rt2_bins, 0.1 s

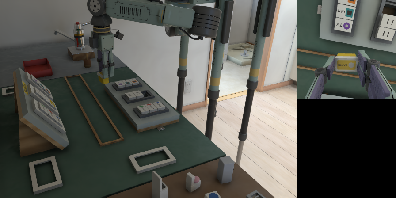R 606 91 124, 1 0 -100, -19 98 -1, 43. Base. Camera 891 1087 540, -38 -80 -47, -90 43 0

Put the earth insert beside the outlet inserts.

0 109 141 127 128 129 121 188 128 128 128
